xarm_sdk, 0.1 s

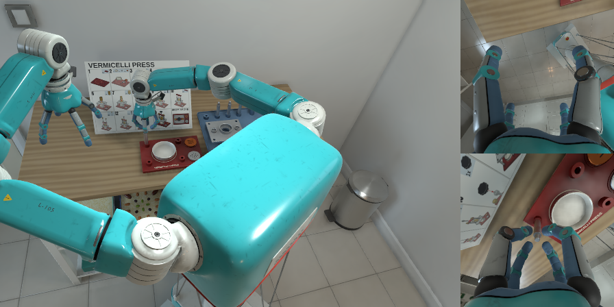R 594 -103 123, 1 0 -100, -74 67 -1, 27, tips 0 -19 124, 19 0 123, 0 21 123, -20 0 123. L 449 207 409, 0 0 -100, 0 -100 0, 126, tips 0 73 123, 73 0 123, 0 -73 123, -73 0 123. Base. Camera -186 401 973, 39 -56 -73, -73 -67 12
right.set_servo_cartesian([593.8, -102.9, 123.0, -179.3, 0.3, -132.0])
right.set_gripper_position(179)
right.move_thumb(0.0, -19.2, 123.6)
right.move_index(19.1, 0.0, 123.1)
right.move_middle(0.0, 20.8, 123.2)
right.move_ring(-19.8, 0.0, 122.6)
left.set_servo_cartesian([448.7, 207.3, 409.4, 179.9, 0.1, 0.0])
left.set_gripper_position(850)
left.move_thumb(0.0, 72.7, 123.1)
left.move_index(72.8, 0.0, 123.1)
left.move_middle(0.0, -72.8, 123.1)
left.move_ring(-72.8, 0.0, 123.1)
base.move(0.0, 0.0, 0.0)

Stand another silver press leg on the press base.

right.set_servo_cartesian([587.4, -143.0, 148.4, -179.5, 0.3, -132.0])
right.set_gripper_position(192)
right.move_thumb(0.0, -22.2, 123.6)
right.move_index(22.1, 0.0, 123.1)
right.move_middle(0.0, 21.8, 123.1)
right.move_ring(-21.8, 0.0, 123.6)
left.set_servo_cartesian([448.6, 206.6, 409.5, 180.0, 0.1, 0.0])
base.move(0.2, 0.0, 0.0)
